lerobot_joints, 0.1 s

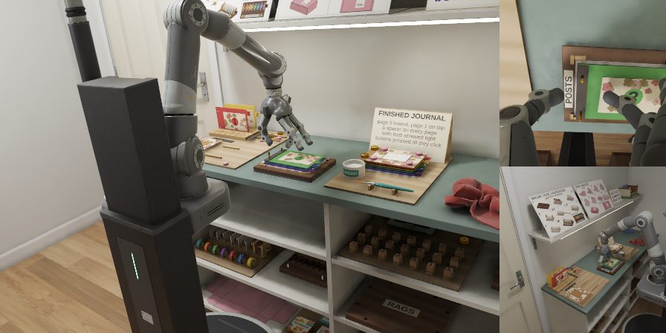R joints -19 15 -22 112 -10 63 67, 533 -8 903, 0 0 -100, -1 -100 0, 59, tips 0 -40 171, 30 115 165, 0 42 174, -30 115 165. Torso joints 633. Base. Camera -722 -909 1435, 71 60 -37, 61 -79 -11
{"j1.pos": -18.7, "j2.pos": 15.4, "j3.pos": -22.3, "j4.pos": 112.4, "j5.pos": -9.9, "j6.pos": 62.6, "j7.pos": 66.7, "grip.pos": 39, "thumb_x.pos": 0.0, "thumb_y.pos": -40.3, "thumb_z.pos": 171.2, "index_x.pos": 30.3, "index_y.pos": 115.0, "index_z.pos": 164.6, "middle_x.pos": 0.0, "middle_y.pos": 42.1, "middle_z.pos": 174.4, "ring_x.pos": -30.3, "ring_y.pos": 114.8, "ring_z.pos": 164.7, "t1.pos": 632.6, "forward.pos": 0.0, "left.pos": 0.0, "turn_left.pos": 0.0}

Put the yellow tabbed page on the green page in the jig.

{"j1.pos": -18.7, "j2.pos": 15.4, "j3.pos": -22.3, "j4.pos": 112.4, "j5.pos": -9.9, "j6.pos": 62.5, "j7.pos": 66.7, "grip.pos": 99, "thumb_x.pos": 0.0, "thumb_y.pos": -86.8, "thumb_z.pos": 177.6, "index_x.pos": 30.3, "index_y.pos": 90.9, "index_z.pos": 177.6, "middle_x.pos": 0.0, "middle_y.pos": 89.8, "middle_z.pos": 178.5, "ring_x.pos": -30.3, "ring_y.pos": 91.0, "ring_z.pos": 177.8, "t1.pos": 632.6, "forward.pos": 0.0, "left.pos": 0.0, "turn_left.pos": 0.0}
